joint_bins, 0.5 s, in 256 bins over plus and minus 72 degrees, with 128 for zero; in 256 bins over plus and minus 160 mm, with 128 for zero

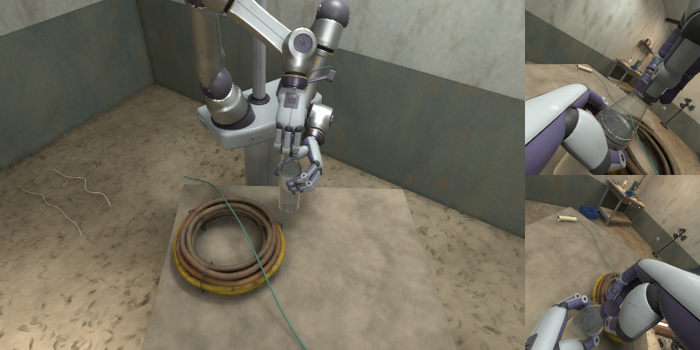R joints -24 13 122 -66 61 108, 474 -236 230, -1 -1 -100, 69 -72 0, 23, tips 12 33 136, 24 71 137, 6 74 138, -13 69 134. L joints -43 56 116 -4 -51 64, 478 -254 129, -1 -94 -33, -100 2 -1, 42, tips 15 -18 136, 25 -75 138, 6 -78 137, -15 -82 133. Camera 1031 -720 842, -59 41 -70, 57 82 0

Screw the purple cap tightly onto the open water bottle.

128 128 128 128 128 128 66 114 102 138 129 141 132 128 141 132 128 130 128 128 128 128 128 128 128 111 127 156 134 128 113 132 128 117 132 129 122 129
